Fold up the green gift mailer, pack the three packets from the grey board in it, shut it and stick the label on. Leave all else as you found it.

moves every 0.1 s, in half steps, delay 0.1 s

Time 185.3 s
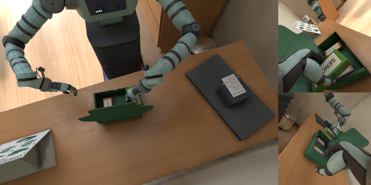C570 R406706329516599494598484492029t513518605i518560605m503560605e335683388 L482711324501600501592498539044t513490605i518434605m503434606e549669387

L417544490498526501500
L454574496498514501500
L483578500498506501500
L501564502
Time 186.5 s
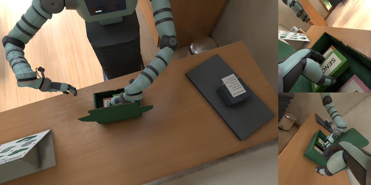C570 R406706329516599494598484492029t513518605i518560605m503560605e335683388 L462730321501600500599499517044t513490605i518434605m504434606e527680381

L504526505
L503522503
L503516501
L501512504
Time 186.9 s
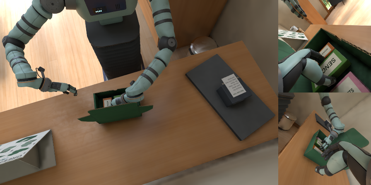C570 R406706329516599494598484492029t513518605i518560605m503560605e335683388 L463736321501600500598499517044t513491605i518434605m504434605e526683382

L501512504
hold
hold
hold
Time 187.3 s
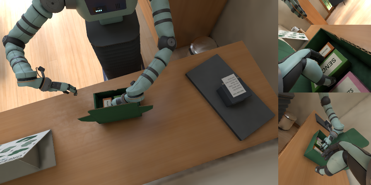C570 R406706330516599494598484492029t513518605i518560605m503560605e335683388 L463736321499600499598501517044t513491605i518434605m504434605e526683383

Lt501484498i499509499m500506499
L503506503t500495500i500503500m500502500
L503498503t500501500i500499500m500499500
L501484502t500501500i500499500m500499500e501482491
L499456503t500501500i500498500m500498500
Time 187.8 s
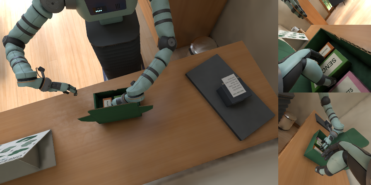C570 R406706329516599494598484492029t513518605i518560605m503560605e335684388 L463736321500600499599500517047t513492605i517433606m504433605e526683383

L499428503t500501500i500498500m500497500
L499414504t500505500i500493500m500494500
L499410504t500503500
L499416503i500496500
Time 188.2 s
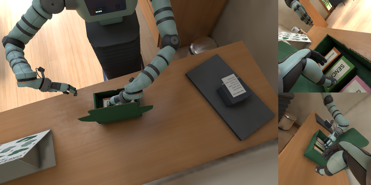C570 R406706329516599494598484492029t513518605i518560605m503560605e335683388 L462723321501600500598499517052t513494605i517430606m504430605e530676380

L501430502t500499500
L501458502
hold
hold
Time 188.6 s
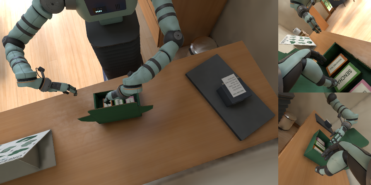C570 R406706329516599494598484492029t513518605i518560605m503560605e335683388 L462709321502600500598498517057t513496605i517426606m504426605e531668378

hold
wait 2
L505498502
hold
hold
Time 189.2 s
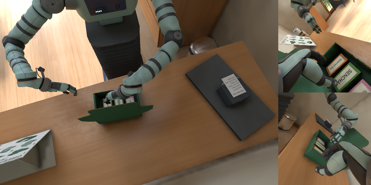C570 R406706329516599494598484492029t513518605i518560605m503560605e335683388 L463709321501600500598499517057t513495605i517426606m504426605e532668378

L501498502
hold
R502496499498496501500 L506496504498502501500i500501500m500503501
R503486486484480497500 L534486511487514505500t500494500i500507500m500508501
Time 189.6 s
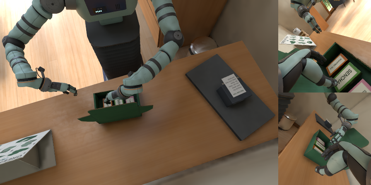C570 R406706329516599494598484493029t513518605i518560605m503560605e335683388 L463709321501600500599499517057t513495605i517426606m504426605e531669378

R506478470471462491500 L564476517474528510500t500490499i500511499m500512500
R510474462466454489500 L582472521466536512500t500490500i500510500m500511500
R512472462464454488500 L589472521464540513500t500490500i500505500m500506500
R507474461464454488500e543512461 L589470521464542513500t500497500i500504500m500503500
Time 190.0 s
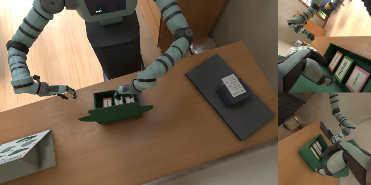C570 R408702322527594480595479524029t513518605i518560605m503560605e340686383 L476705323492598480600507495037t513486605i517436605m504438606e544672385

R505474460464454490500e546506456 L587470517464542513500t500497500i500503500
R507476461464454490500 L586472509464540513500t500498499i500503499m500502499
R507476461464454490500 L587472500462540514500t500493499i500506499m500503499
R506474459464454490500 L588470489462542514500t500499500i500501500m500501500
